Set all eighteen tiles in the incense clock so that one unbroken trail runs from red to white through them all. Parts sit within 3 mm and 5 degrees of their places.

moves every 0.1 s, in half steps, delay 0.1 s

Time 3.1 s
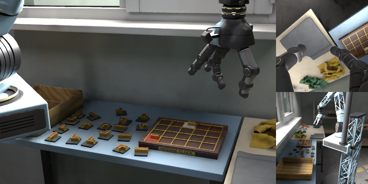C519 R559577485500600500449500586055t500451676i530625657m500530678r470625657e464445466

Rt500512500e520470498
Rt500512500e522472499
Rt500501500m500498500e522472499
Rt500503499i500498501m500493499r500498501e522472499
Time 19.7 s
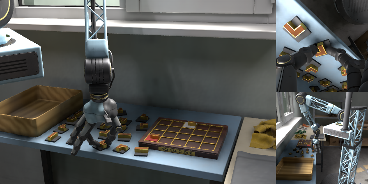C519 R463647548497599517405503468021t500477675i530607670m500521677r470607670e455475585

Ri500513491m500504501r500513491
Ri500510492r500510492
Ri500507494m500501501r500507494
R501496498i500504496m500501500r500504496
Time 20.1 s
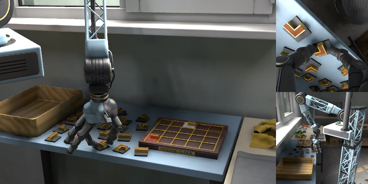C519 R463647548497599517405503468031t500472675i530621660m500526678r470621660e455475585

R501490498
R500482500i500502498r500502498
R500474500
R500470500
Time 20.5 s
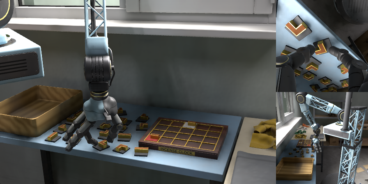C519 R463644548497599517405503468032t500472675i530624657m500527678r470624657e454472584

R500474500
R502480501
R501490498
hold
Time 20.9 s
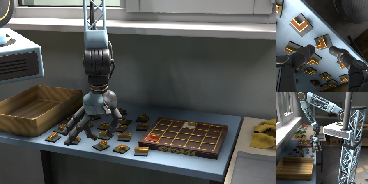C519 R463639548497599517405503468032t500472675i530624657m500527678r470624657e454466582

R500500500
hold
hold
R499500502497506501500
R498500503493516500500
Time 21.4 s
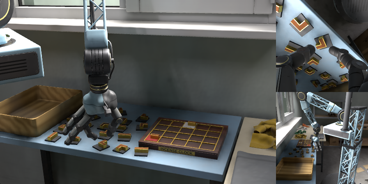C519 R463639548497599517405503469032t500472675i530624657m500527678r470624657e454465581

R498498503488524500500
R497500505485530498500
R497500505483534497500
R496500507485532498500
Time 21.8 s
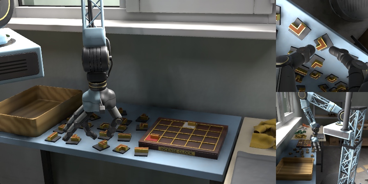C519 R463640548500600508401501487032t500472675i530624657m500527678r470624657e452462581

R498500503488524497500
R499500502492516498500
hold
hold
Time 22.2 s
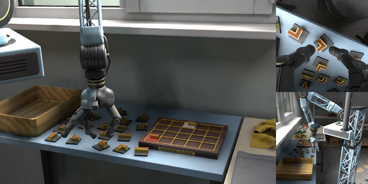C519 R462639549503600500400503503032t500472675i530624657m500527678r470624657e449459580

hold
R500502500
R497506501
R497510501500498500500
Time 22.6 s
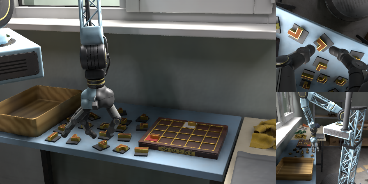C519 R462640549503600500400503503032t500472675i530624657m500527678r470624657e449460580

R499512502
R500512500
R500510500
R500510500
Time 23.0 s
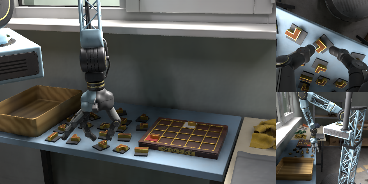C519 R462642549503600500400503502032t500472675i530624657m500527678r470624657e449462582

R500510500
R500510500
R500508500
R498508499
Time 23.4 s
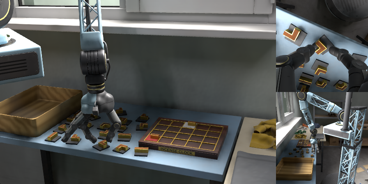C519 R462644549503600500400503502032t500472675i530624657m500527678r470624657e449465583

R500506500
R500506500
R501506498
R501506498
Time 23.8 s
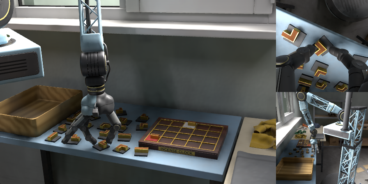C519 R462646549503600500400503502032t500472675i530624657m500527678r470624657e449467584

R500506500
R500508500
R500508500
R500506500
